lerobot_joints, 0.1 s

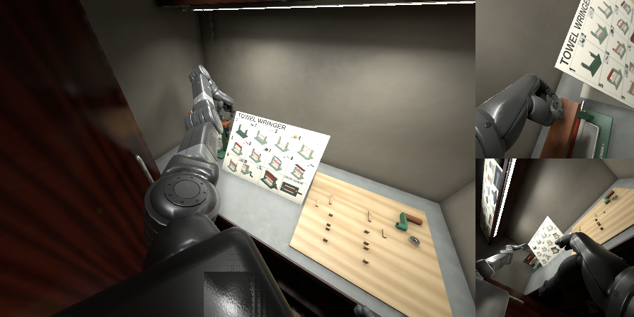R joints -31 12 -3 138 -86 58 -163, 196 -21 182, -28 96 6, 96 27 3, 96, tips 15 -12 123, 21 106 124, 4 106 125, -13 107 122, -28 104 102. L joints 70 64 41 26 15 -101 -80, 319 773 211, 2 1 -100, -97 23 -2, 12, tips 17 -27 124, 15 -64 125, 7 -45 63, -10 -43 56, -22 -41 51. Torso joints 391. Base. Head 63 41. Camera 26 78 591, 34 67 -66, 89 -45 0
{"right_j1.pos": -31.4, "right_j2.pos": 12.3, "right_j3.pos": -2.6, "right_j4.pos": 138.3, "right_j5.pos": -85.8, "right_j6.pos": 57.8, "right_j7.pos": -163.2, "right_grip.pos": 100, "right_thumb_x.pos": 15.0, "right_thumb_y.pos": -12.0, "right_thumb_z.pos": 123.1, "right_index_x.pos": 21.1, "right_index_y.pos": 105.6, "right_index_z.pos": 124.2, "right_middle_x.pos": 4.0, "right_middle_y.pos": 106.3, "right_middle_z.pos": 125.3, "right_ring_x.pos": -12.5, "right_ring_y.pos": 106.7, "right_ring_z.pos": 121.6, "right_little_x.pos": -28.1, "right_little_y.pos": 104.4, "right_little_z.pos": 102.2, "left_j1.pos": 69.9, "left_j2.pos": 64.0, "left_j3.pos": 41.3, "left_j4.pos": 26.5, "left_j5.pos": 14.9, "left_j6.pos": -101.3, "left_j7.pos": -80.1, "left_grip.pos": 12, "left_thumb_x.pos": 16.9, "left_thumb_y.pos": -27.5, "left_thumb_z.pos": 123.8, "left_index_x.pos": 15.1, "left_index_y.pos": -63.9, "left_index_z.pos": 125.1, "left_middle_x.pos": 6.6, "left_middle_y.pos": -45.0, "left_middle_z.pos": 62.5, "left_ring_x.pos": -10.0, "left_ring_y.pos": -43.3, "left_ring_z.pos": 55.8, "left_little_x.pos": -21.7, "left_little_y.pos": -41.5, "left_little_z.pos": 51.0, "t1.pos": 391.3, "forward.pos": 0.0, "left.pos": 0.0, "turn_left.pos": 0.0, "pan.pos": 63.0, "tilt.pos": 41.3}

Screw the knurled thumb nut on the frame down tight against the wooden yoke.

{"right_j1.pos": -31.3, "right_j2.pos": 12.3, "right_j3.pos": -2.7, "right_j4.pos": 138.2, "right_j5.pos": -85.9, "right_j6.pos": 57.8, "right_j7.pos": -163.2, "right_grip.pos": 100, "right_thumb_x.pos": 14.9, "right_thumb_y.pos": -12.0, "right_thumb_z.pos": 123.1, "right_index_x.pos": 21.1, "right_index_y.pos": 105.6, "right_index_z.pos": 124.2, "right_middle_x.pos": 3.9, "right_middle_y.pos": 106.3, "right_middle_z.pos": 125.3, "right_ring_x.pos": -12.6, "right_ring_y.pos": 106.7, "right_ring_z.pos": 121.6, "right_little_x.pos": -28.2, "right_little_y.pos": 104.3, "right_little_z.pos": 102.2, "left_j1.pos": 70.6, "left_j2.pos": 64.2, "left_j3.pos": 40.7, "left_j4.pos": 25.7, "left_j5.pos": 14.6, "left_j6.pos": -101.0, "left_j7.pos": -79.8, "left_grip.pos": 0, "left_thumb_x.pos": 14.9, "left_thumb_y.pos": -35.0, "left_thumb_z.pos": 121.8, "left_index_x.pos": 16.6, "left_index_y.pos": -57.4, "left_index_z.pos": 123.1, "left_middle_x.pos": 6.5, "left_middle_y.pos": -44.8, "left_middle_z.pos": 63.2, "left_ring_x.pos": -10.1, "left_ring_y.pos": -43.6, "left_ring_z.pos": 55.5, "left_little_x.pos": -21.0, "left_little_y.pos": -40.7, "left_little_z.pos": 51.8, "t1.pos": 391.3, "forward.pos": 0.0, "left.pos": 0.0, "turn_left.pos": 0.0, "pan.pos": 63.0, "tilt.pos": 41.3}
